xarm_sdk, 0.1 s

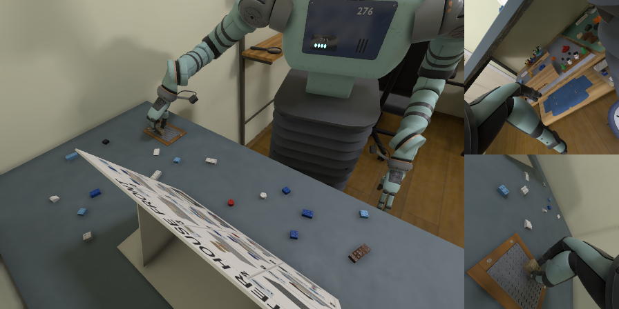R 302 -503 827, -8 -26 -96, 96 -29 0, 4, tips 12 27 104, 13 50 106, 6 37 53. L 174 250 641, 0 0 -100, -100 0 0, 81, tips 13 10 103, 18 -89 104, 3 -90 105. Base. Camera 777 -2 1286, -66 -31 -68, -40 92 -4
right.set_servo_cartesian([302.0, -503.2, 826.9, -180.0, 15.9, 73.0])
right.set_gripper_position(42)
right.move_thumb(12.3, 27.3, 104.3)
right.move_index(13.0, 50.3, 105.6)
right.move_middle(5.7, 37.4, 53.1)
left.set_servo_cartesian([173.8, 250.4, 640.7, 179.8, 0.0, -90.0])
left.set_gripper_position(850)
left.move_thumb(12.7, 10.3, 103.3)
left.move_index(17.8, -89.0, 104.3)
left.move_middle(3.5, -89.5, 105.3)
base.move(0.0, 0.0, 0.0)

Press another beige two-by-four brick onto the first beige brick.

right.set_servo_cartesian([303.7, -503.2, 826.4, -179.9, 15.9, 73.0])
right.set_gripper_position(0)
right.move_thumb(15.3, 41.3, 100.3)
right.move_index(15.1, 36.9, 100.9)
right.move_middle(5.6, 37.3, 53.0)
left.set_servo_cartesian([173.8, 250.3, 640.7, 179.8, 0.0, -90.0])
base.move(-0.1, 0.0, 0.0)
